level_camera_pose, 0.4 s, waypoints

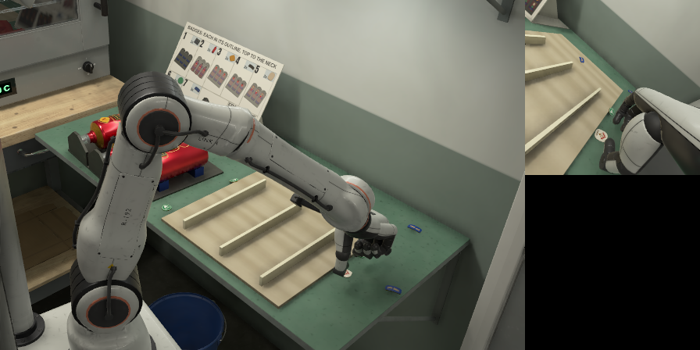R 264 914 1056, 1 100 1, 56 -2 83, 20, tips 24 38 155, 24 96 156, 8 61 105, -14 57 94, -31 55 84. Base. Camera 949, 4 55 84, 100 -7 0
R566728514501600501556498583020t500500500i500500500m500500500r500500500l500500500 B500500500

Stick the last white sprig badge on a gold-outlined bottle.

R565740515501600501557498582020i500500501l500500499
